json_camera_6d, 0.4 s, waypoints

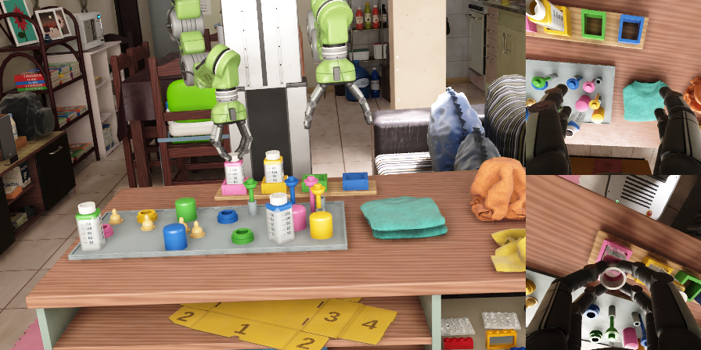R -81 -57 1791, 9 95 28, 95 -17 27, 14, tips 19 -15 145, 18 15 146, -18 15 146, -18 -16 146. L 181 -134 1588, 8 95 31, 100 -7 -6, 126, tips 18 74 147, 18 -74 147, -18 -74 147, -18 74 147. Base. Camera 594, -8 -95 -30
{"right": {"position": [-0.081, -0.057, 1.791], "rotation": [-0.302, -0.246, 0.921, 0.949, -0.170, 0.265], "gripper": 0.014, "thumb": [0.019, -0.015, 0.145], "index": [0.018, 0.015, 0.146], "middle": [-0.018, 0.015, 0.146], "ring": [-0.018, -0.016, 0.146]}, "left": {"position": [0.181, -0.134, 1.588], "rotation": [0.036, -0.309, 0.950, 0.996, -0.067, -0.060], "gripper": 0.126, "thumb": [0.018, 0.074, 0.147], "index": [0.018, -0.074, 0.147], "middle": [-0.018, -0.074, 0.147], "ring": [-0.018, 0.074, 0.147]}, "base": [0.000, 0.000, 0.000]}

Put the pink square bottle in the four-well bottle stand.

{"right": {"position": [-0.081, -0.057, 1.792], "rotation": [-0.310, -0.245, 0.919, 0.946, -0.172, 0.274], "gripper": 0.019, "thumb": [0.019, -0.018, 0.145], "index": [0.018, 0.017, 0.146], "middle": [-0.018, 0.019, 0.146], "ring": [-0.018, -0.019, 0.146]}, "left": {"position": [0.159, -0.126, 1.578], "rotation": [-0.482, -0.227, 0.846, 0.872, -0.219, 0.437], "gripper": 0.100, "thumb": [0.018, 0.058, 0.147], "index": [0.018, -0.055, 0.147], "middle": [-0.018, -0.055, 0.147], "ring": [-0.018, 0.055, 0.147]}, "base": [0.000, 0.000, 0.000]}
